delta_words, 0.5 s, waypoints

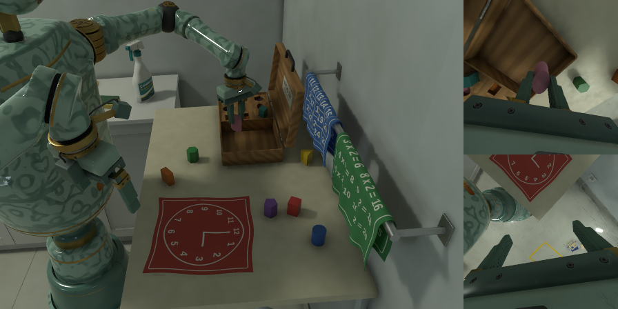R -234 455 500, 9 98 15, 86 0 -51, 110. L -9 668 1081, -1 100 -1, -83 -1 -55, 27. Base. Camera 805, -2 60 80, 100 4 0

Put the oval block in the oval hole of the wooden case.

R right 0 L right 62 down 1 away 182 cw 25 tipright 1 close 5 B500500500
